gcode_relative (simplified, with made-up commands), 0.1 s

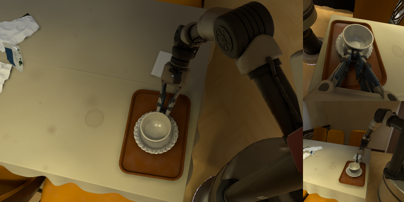R 254 376 819, -70 13 -71, 18 98 0, 19. Camera -139 312 1813, 38 11 -92, 22 -97 -2

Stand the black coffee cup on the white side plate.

G91 G1 X-0.1 Y0.0 Z-0.7 A-0.1 B-0.1 C0.0 S59.4
